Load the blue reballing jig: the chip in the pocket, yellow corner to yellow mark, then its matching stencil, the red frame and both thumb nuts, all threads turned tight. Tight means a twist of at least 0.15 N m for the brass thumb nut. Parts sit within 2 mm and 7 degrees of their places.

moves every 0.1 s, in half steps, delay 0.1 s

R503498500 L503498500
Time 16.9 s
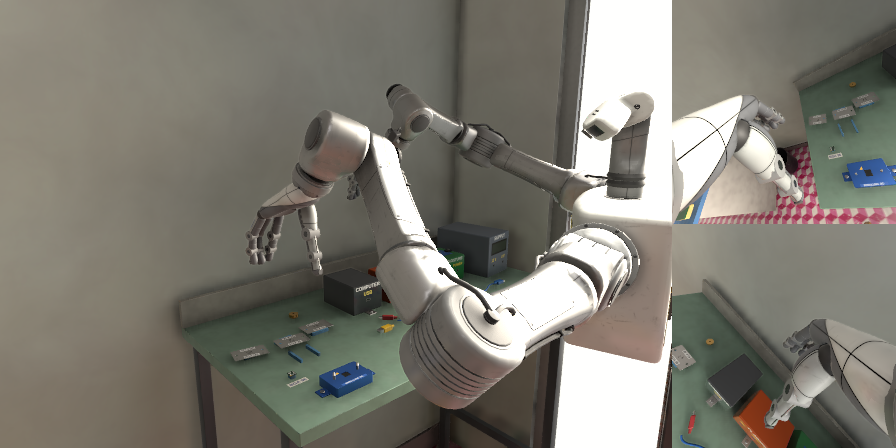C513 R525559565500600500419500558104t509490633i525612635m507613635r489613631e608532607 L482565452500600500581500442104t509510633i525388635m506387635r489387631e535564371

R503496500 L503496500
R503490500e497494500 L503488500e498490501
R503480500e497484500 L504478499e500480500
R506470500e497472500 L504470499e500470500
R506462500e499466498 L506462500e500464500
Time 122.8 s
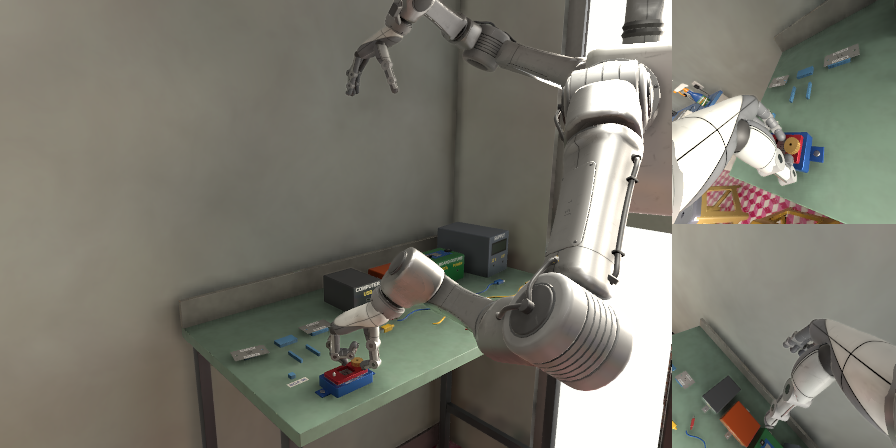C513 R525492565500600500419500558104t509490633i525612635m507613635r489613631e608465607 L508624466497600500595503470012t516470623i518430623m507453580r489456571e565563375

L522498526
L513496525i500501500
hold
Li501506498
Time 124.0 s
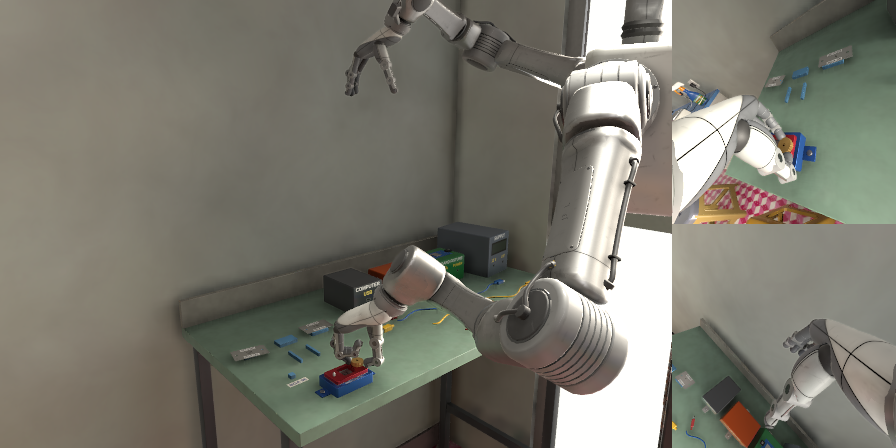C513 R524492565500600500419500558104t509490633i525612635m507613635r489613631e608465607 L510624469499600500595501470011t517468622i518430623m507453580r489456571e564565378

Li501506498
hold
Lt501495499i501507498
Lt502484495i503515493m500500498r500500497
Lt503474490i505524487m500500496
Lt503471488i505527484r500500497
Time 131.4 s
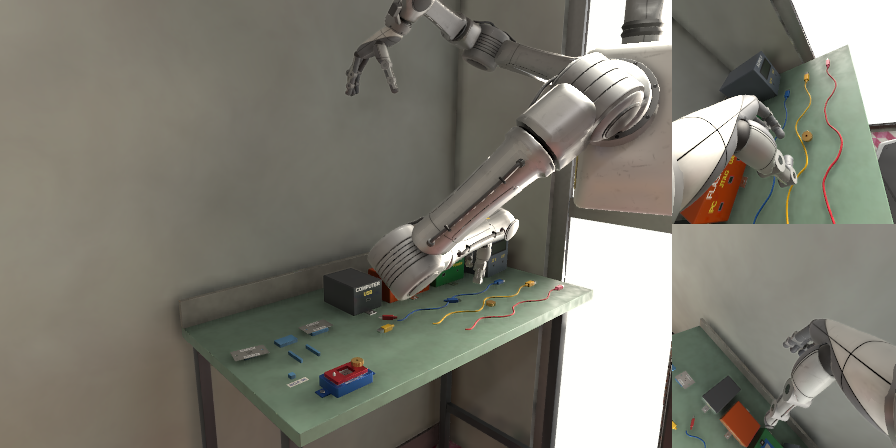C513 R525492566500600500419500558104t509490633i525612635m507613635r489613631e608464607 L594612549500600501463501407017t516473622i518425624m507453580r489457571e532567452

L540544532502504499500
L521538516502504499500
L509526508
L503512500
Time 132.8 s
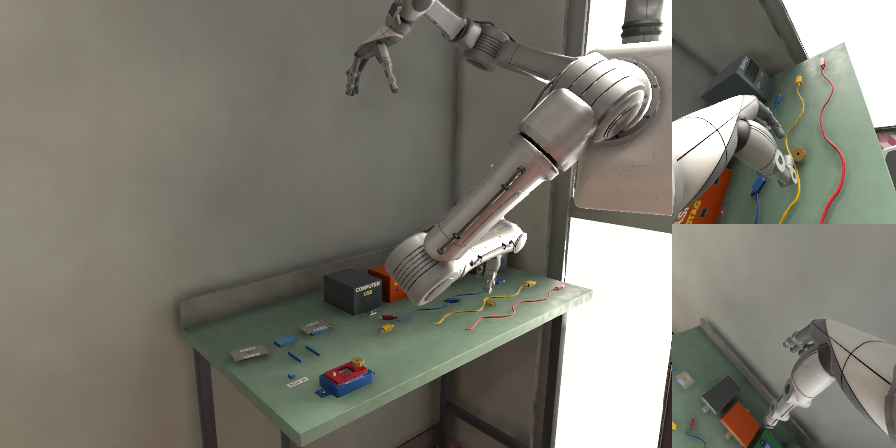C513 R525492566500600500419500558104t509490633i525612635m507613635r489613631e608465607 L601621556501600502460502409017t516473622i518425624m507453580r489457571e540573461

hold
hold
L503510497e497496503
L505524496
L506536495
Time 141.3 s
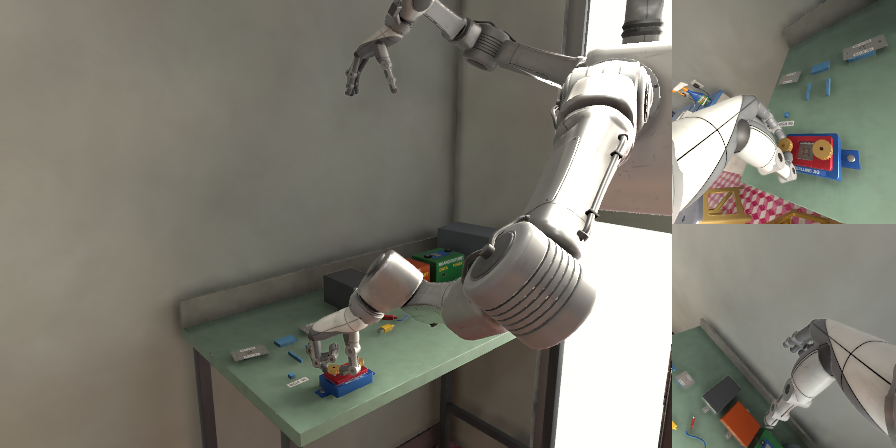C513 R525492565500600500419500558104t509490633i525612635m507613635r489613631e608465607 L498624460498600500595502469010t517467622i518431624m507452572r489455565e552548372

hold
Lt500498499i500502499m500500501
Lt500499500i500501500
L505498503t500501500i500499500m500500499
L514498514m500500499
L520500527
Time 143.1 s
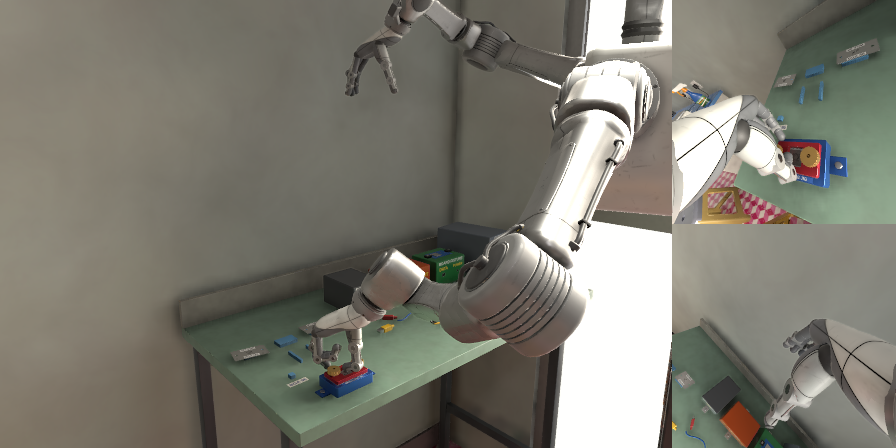C513 R525492566500600500419500558104t509490633i525612635m507613635r489613631e608465607 L499624465498600499595502470011t517469622i518429624m507453579r489456570e551552375

L499496449
L519498476e507484484
L531498521
L525498555
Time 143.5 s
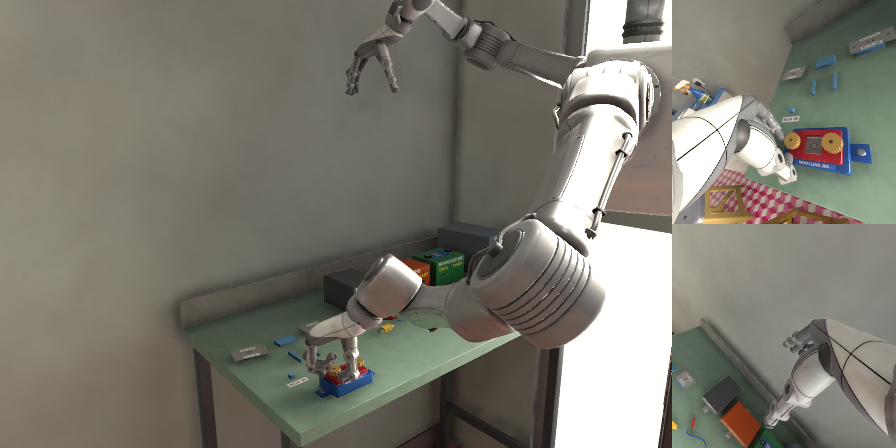C513 R525491565500600500419500558104t509490633i525612635m507613635r489613631e608465607 L498624456498600499595502470011t516469622i518430624m507453580r489456571e553546370

L505498553
L487498524
L475496477
L479496447
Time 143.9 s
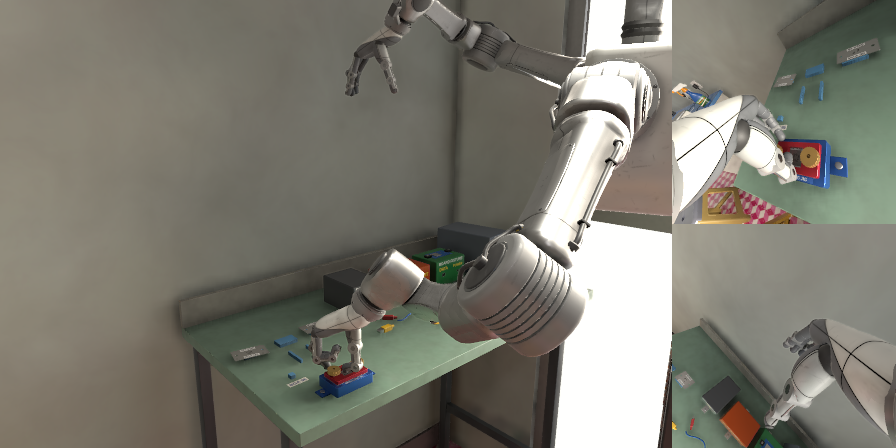C513 R525492566500600500419500558104t509490633i525612635m507613635r489613631e608465607 L499624465498600499595502470011t517469622i518430624m507453580r489456571e551552375

L499498449
L519498476
L531498521e501514510
L525498555e486532533
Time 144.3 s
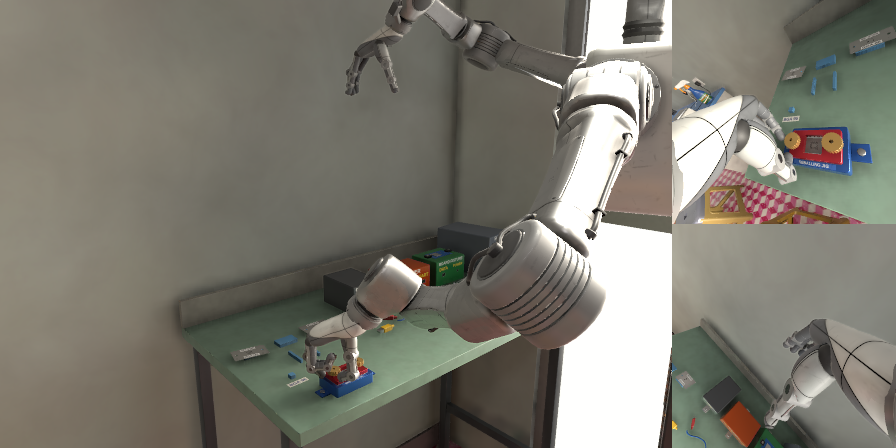C513 R525491565500600500419500558104t509490633i525612635m507613635r489613631e608465607 L498624456498600499595502470011t516469622i518430624m507453580r489456571e553547370

L505498553e481530537
L487498524
L476498478
L480498446
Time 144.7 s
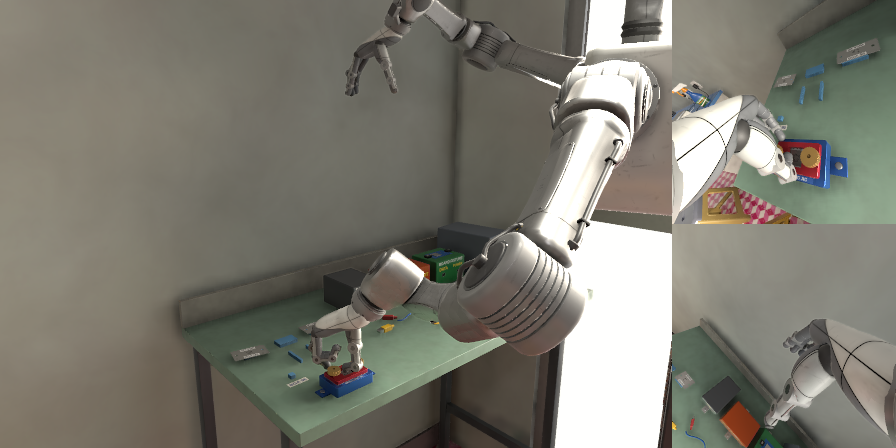C513 R525492566500600500419500558104t509490633i525612635m507613635r489613631e608465607 L499624465498600499595502470011t517469622i518430624m507453580r489456571e551551375

L497498447
L519498476
L529498522
L525496555
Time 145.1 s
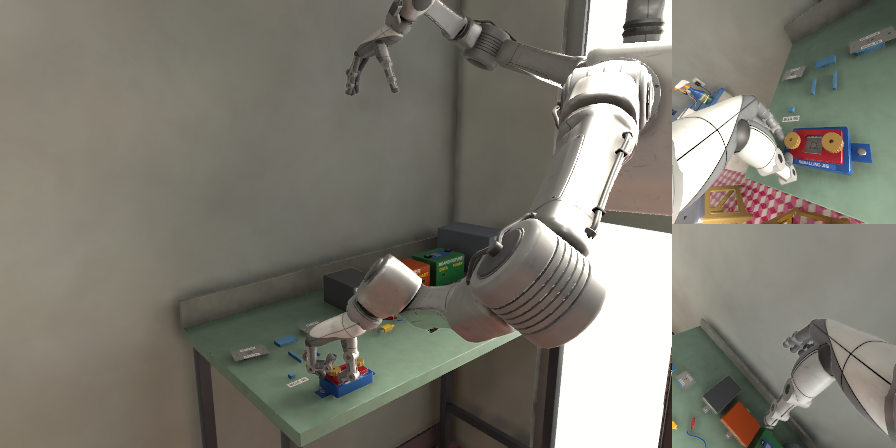C513 R525491565500600500419500558104t509490633i525612635m507613635r489613631e608464607 L498624456498600499595502470011t516469622i518430624m507453580r489456571e553547370

L505496553e478528537
L487498524
L475498477
L480498446
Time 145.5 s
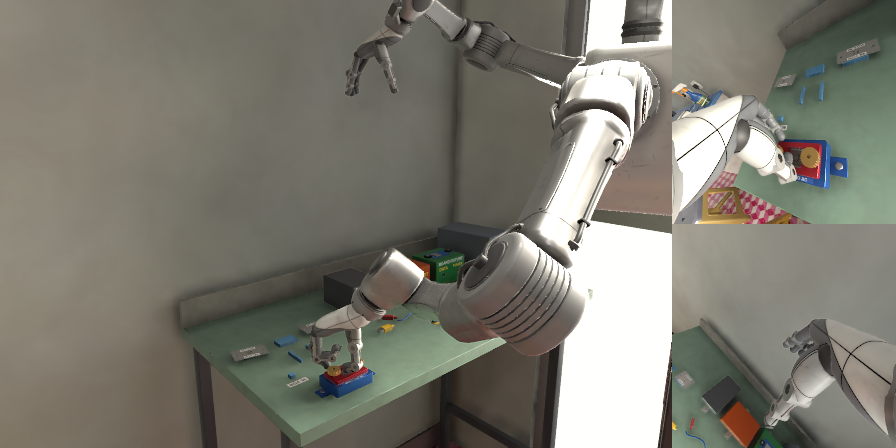C513 R525492566500600500419500558104t509490633i525612635m507613635r489613631e608465607 L499624465497600499595502470011t517469622i518430624m507453580r489456571e551551375

L499498449
L519498476
L529498522
L525496555
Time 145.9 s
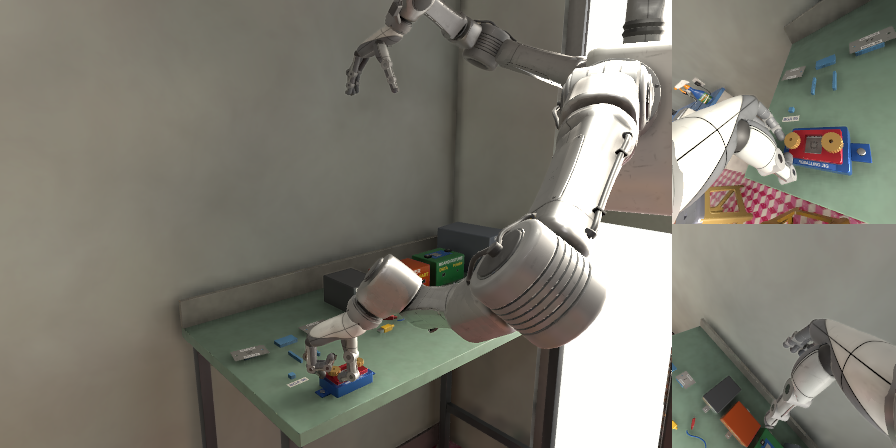C513 R525491565500600500419500558104t509490633i525612635m507613635r489613631e608465607 L498624456498600499595502470011t516469622i518430624m507453580r489456571e553547370

L505498553e478528537
L487498524e477506522
L473498478
L477498448
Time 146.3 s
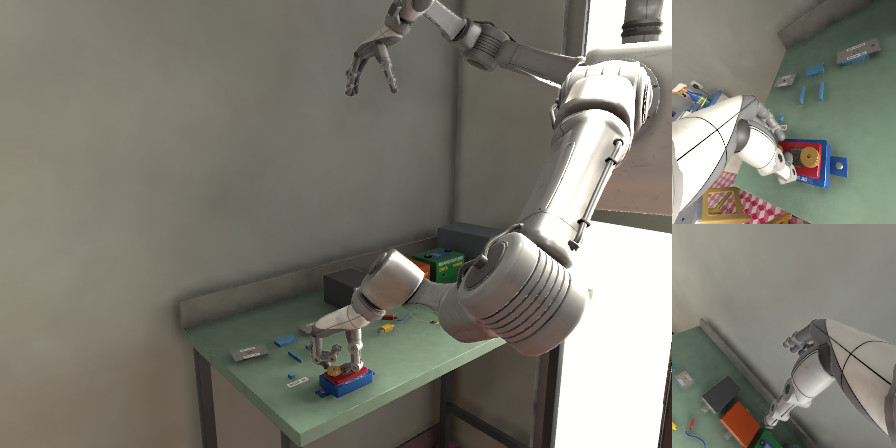C513 R525492566500600500419500558104t509490633i525612635m507613635r489613631e608465607 L499624465497600499595502470011t517469622i518430624m507453580r489456571e551551375

L486496452
hold
hold
hold
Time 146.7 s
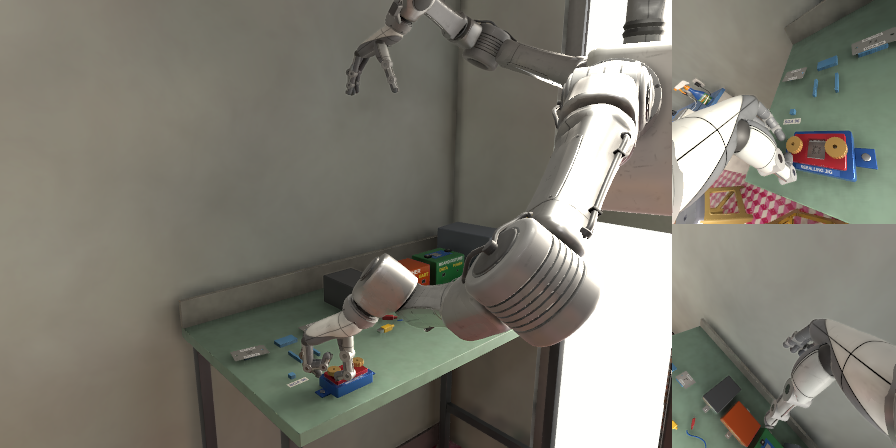C513 R525491565500600500419500558104t509490633i525612635m507613635r489613631e608465607 L495624457498600499595502470011t516469622i518430624m507453580r489456571e552546371

hold
hold
L503498497
L503498497
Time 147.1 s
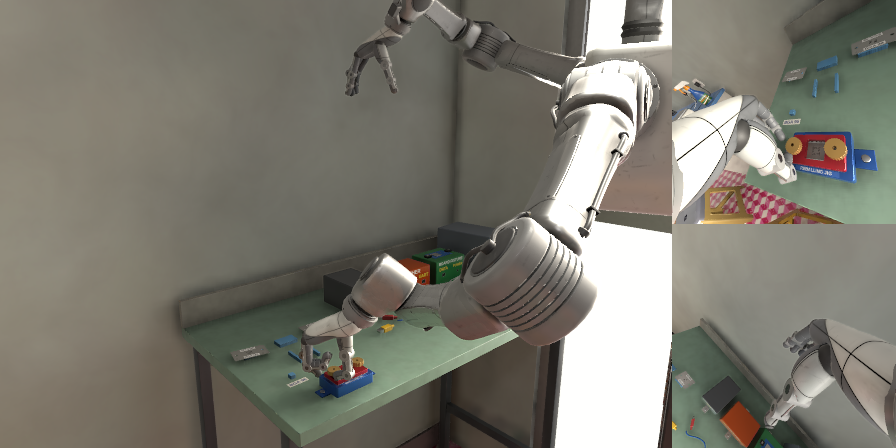C513 R525492566500600500419500558104t509490633i525612635m507613635r489613631e608465607 L495624457498600499595502470011t517469622i518430624m507453580r489456571e552546371

hold
hold
L517498496
L531498497
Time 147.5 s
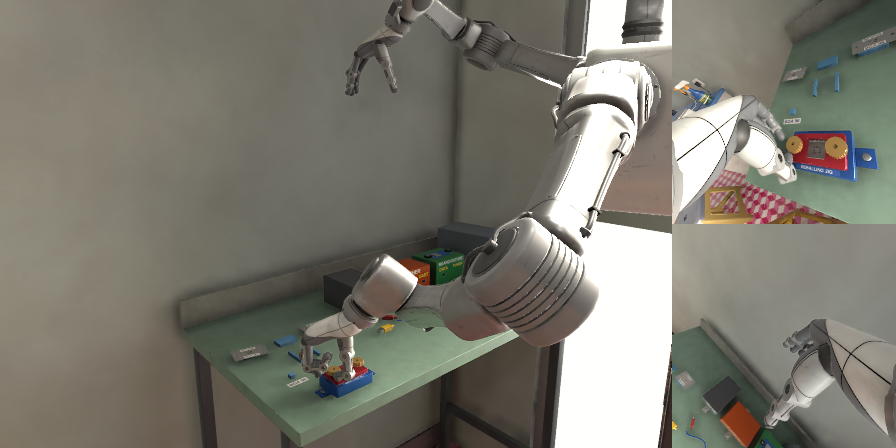C513 R525492565500600500419500558104t509490633i525612635m507613635r489613631e608465607 L495624457498600499595502470011t517469622i518430624m507453580r489456571e552546371

L533498524
L525498552
L505498553
L485498526i501506498
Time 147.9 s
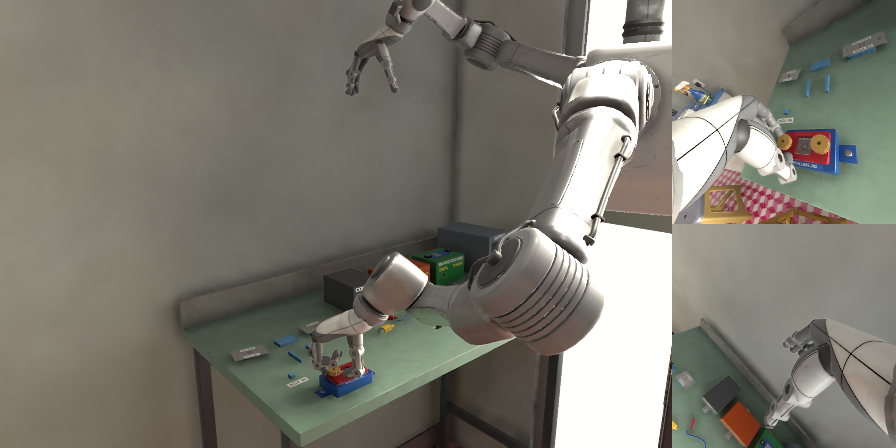C513 R525491565500600500419500558104t509490633i525612635m507613635r489613631e608465607 L500624461497600499595502470014t517469622i517425625m507453580r489456571e553550373

L475498479e486476493
L480498446i500501500
L499496446
L519498476
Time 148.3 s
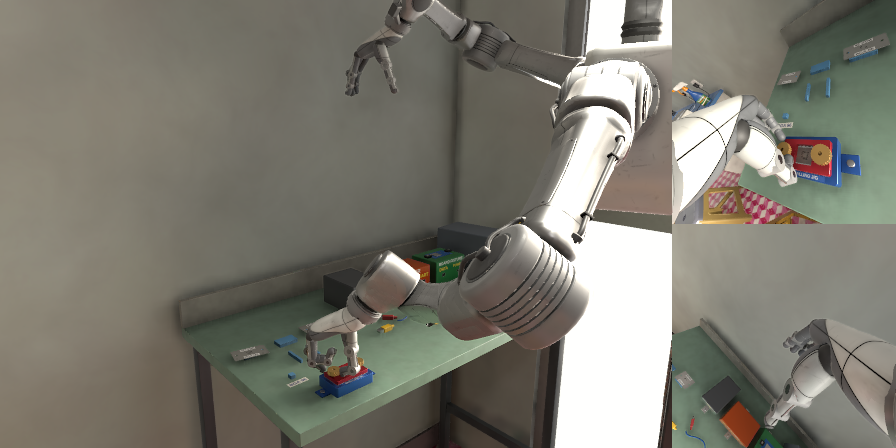C513 R525492566500600500419500558104t509490633i525612635m507613635r489613631e608464607 L497624460498600499595502470014t516471623i518430624m507453580r489456571e551548372

L529498522
L525498555
L507498554
L487498524i501505498
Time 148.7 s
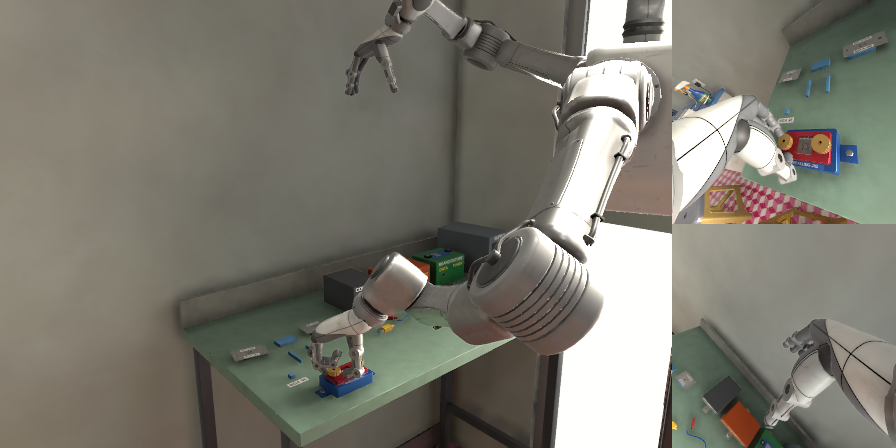C513 R524492565500600500419500558104t509490633i525612635m507613635r489613631e608465607 L500624461497600499595502470013t517469622i517426625m507453580r489456571e553550373

L475496479
L480498446
L499498446e508466469
L519498476i500499500
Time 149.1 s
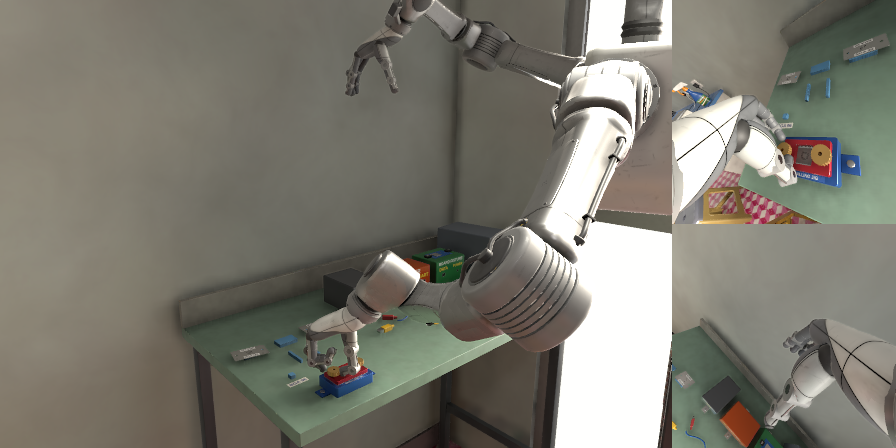C513 R525492566500600500419500558104t509490633i525612635m507613635r489613631e608464607 L497624460498600499595502470013t516471622i518430623m507453580r489456571e552549372

L531498524
L527498556
L505498553i500503500
L487498524i501506499
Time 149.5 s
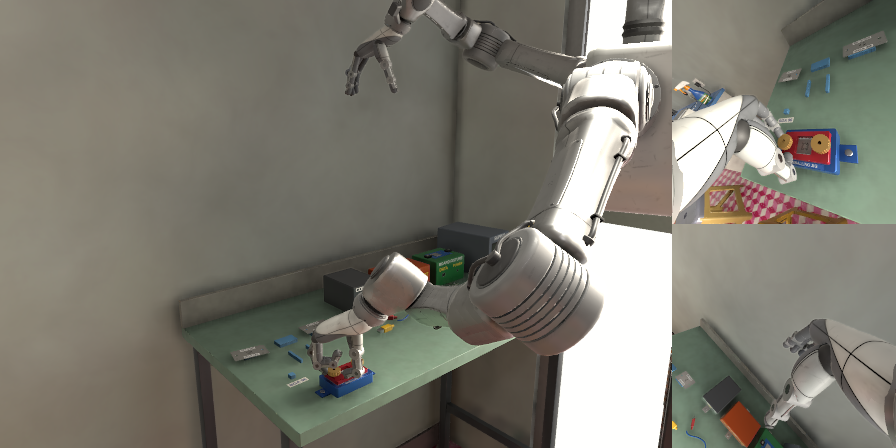C513 R524492565500600500419500558104t509490633i525612635m507613635r489613631e608465607 L500624461497600499595502470013t517469622i517425624m507453580r489456571e553550373

L473496478i500502500
L479498447
L500498448e508466469
L519498476
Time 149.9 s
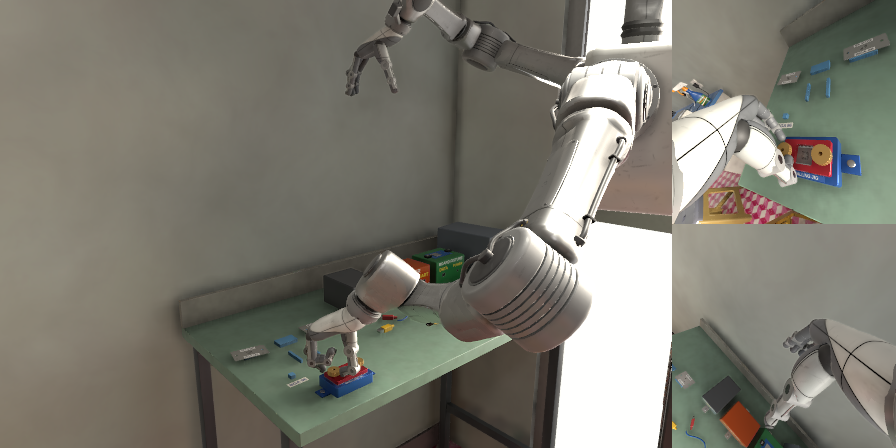C513 R525492566500600500419500558104t509490633i525612635m507613635r489613631e608465607 L497624460498600499595502470014t516472623i518430624m507453580r489456571e552549372

L531498524
L527496556
L505498553
L485498523i501505498
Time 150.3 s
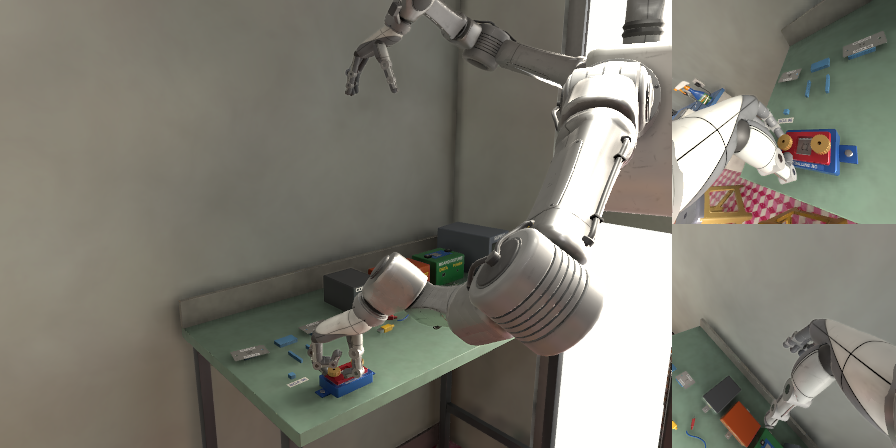C513 R524492565500600500419500558104t509490633i525612635m507613635r489613631e608465607 L500624461497600499595502470013t517469622i517426625m507453580r489456571e553550373

L475498477
L480498446
L499498449i500500501e508466469
L520496478i500500501
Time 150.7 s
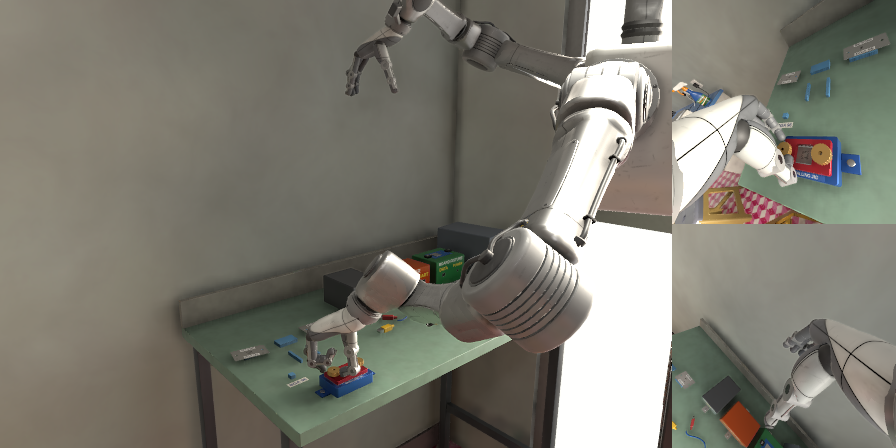C513 R525492566500600500419500558104t509490633i525612635m507613635r489613631e608465607 L497624459498600499595502470013t516471622i518430623m507453580r489456571e552549372

L531498524
L525498555i500500499
L505498553
L487498524i501505498
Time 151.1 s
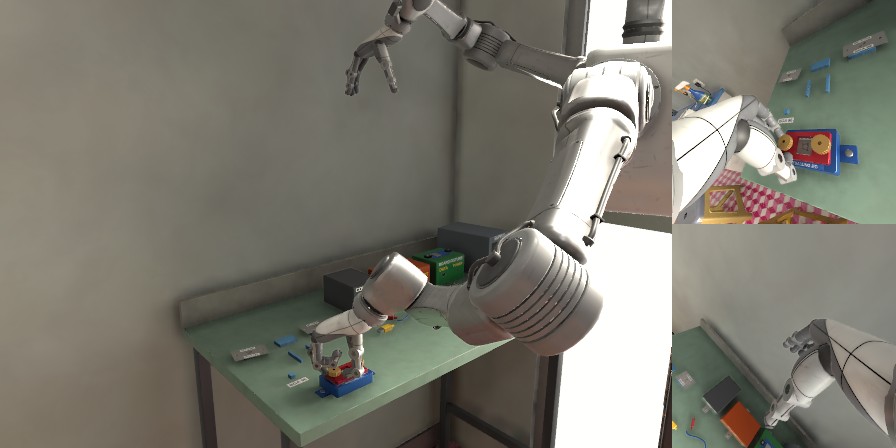C513 R524492565500600500419500558104t509490633i525612635m507613635r489613631e608465607 L500624461497600499595502470013t517469622i517426625m507453580r489456571e553550373

L475496479
L480498446i500501500
L501498449
L519498476e508484485
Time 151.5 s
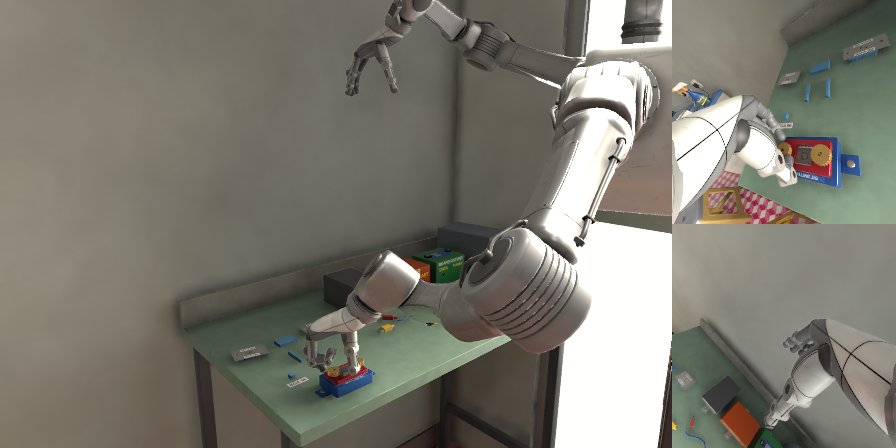C513 R525492566500600500419500558104t509490633i525612635m507613635r489613631e608465607 L497624460498600499595502470014t516471623i518430623m507453580r489456571e552549372

L526498509
L520498527
L513498525i500501500
Li501505499
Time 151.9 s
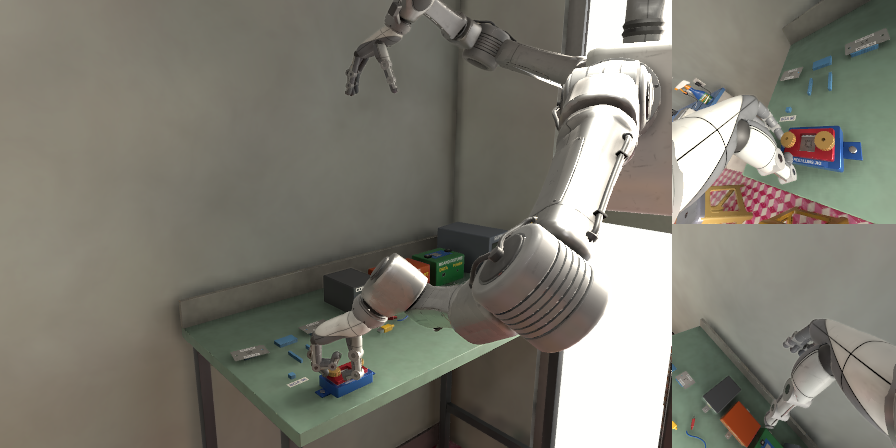C513 R524492565500600500419500558104t509490633i525612635m507613635r489613631e608465607 L500624458497600499595502470013t517469622i517426625m507453580r489456571e554548371

Li501507498
Li501508498
L507498502i501509497
L510498515i502510497
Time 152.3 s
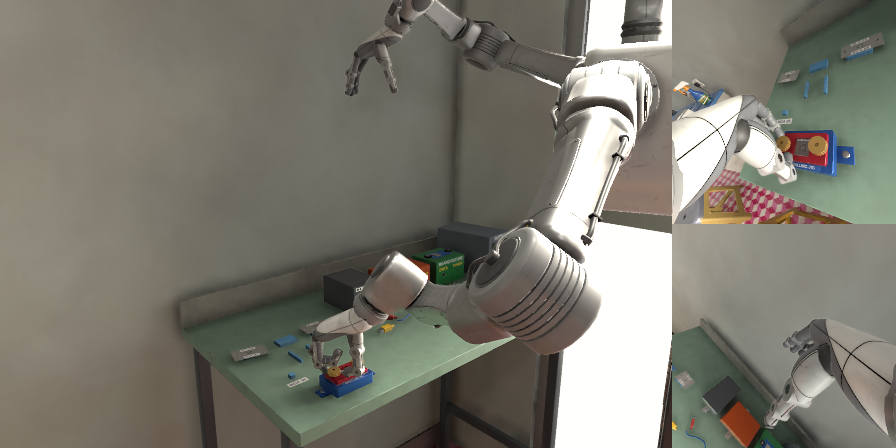C513 R525492565500600500419500558104t509490633i525612635m507613635r489613631e608464607 L500624460497600499595502470014t517469622i517425625m507453580r489456571e553549372

L511498525i502511497
L498498525
L482498513i501507497
L473498478i499500500
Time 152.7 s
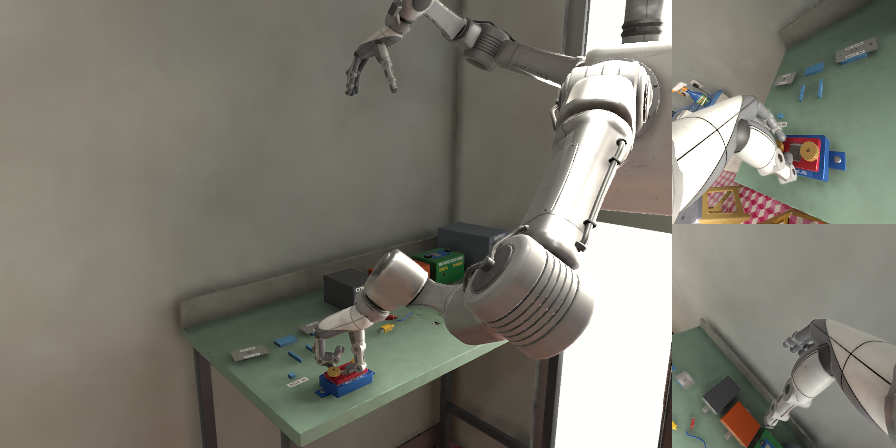C513 R525492565500600500419500558104t509490633i525612635m507613635r489613631e608465607 L501624464498600499595502470009t517469622i519434623m507453580r489456571e552552374

L479498447i499496501
L499498449i499495502
L519498476i499496501e507484484
L532498523
